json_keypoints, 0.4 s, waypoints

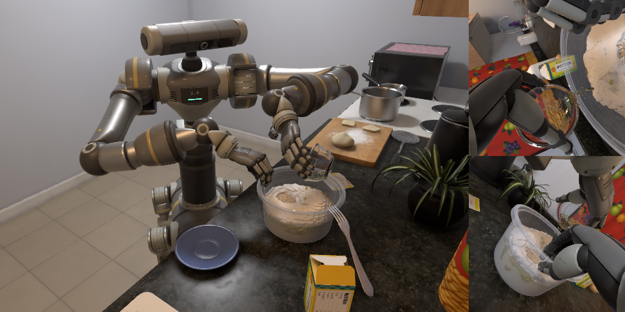R 593 148 99, 24 35 -91, 52 74 42, 1, tips 13 38 103, 17 52 105, 4 51 105, -11 54 102, -23 56 92. L 672 242 181, 58 65 -50, -75 67 0, 81, tips 13 11 103, 18 -89 104, 4 -87 106, -10 -84 102, -23 -83 88. Camera 1284 -50 551, -87 15 -47, 18 98 -1
{"right": {"points": [563.7, 106.4, 207.4, 587.2, 140.3, 94.3, 598.0, 155.8, 103.1], "thumb": [12.5, 37.8, 103.1], "index": [17.4, 52.0, 104.9], "middle": [3.8, 50.6, 104.9], "ring": [-10.5, 53.7, 102.1], "little": [-23.1, 55.6, 91.9]}, "left": {"points": [602.8, 164.8, 240.5, 634.6, 275.8, 180.6, 709.6, 208.7, 180.5], "thumb": [12.6, 10.9, 103.1], "index": [17.7, -88.8, 104.0], "middle": [3.5, -86.8, 105.6], "ring": [-10.5, -83.8, 102.5], "little": [-23.1, -83.2, 87.8]}}

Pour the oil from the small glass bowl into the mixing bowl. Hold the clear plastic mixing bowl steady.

{"right": {"points": [563.4, 105.5, 208.9, 587.0, 140.1, 96.0, 597.4, 154.9, 104.5], "thumb": [14.0, 53.8, 95.3], "index": [16.8, 39.6, 100.3], "middle": [3.1, 47.7, 103.3], "ring": [-10.0, 49.3, 100.3], "little": [-22.2, 53.1, 91.4]}, "left": {"points": [599.5, 161.9, 236.1, 636.5, 272.1, 181.8, 704.5, 211.4, 181.4], "thumb": [10.8, -15.2, 107.2], "index": [16.7, -76.5, 106.3], "middle": [4.0, -76.5, 106.2], "ring": [-10.6, -78.9, 102.9], "little": [-23.2, -83.2, 87.7]}}
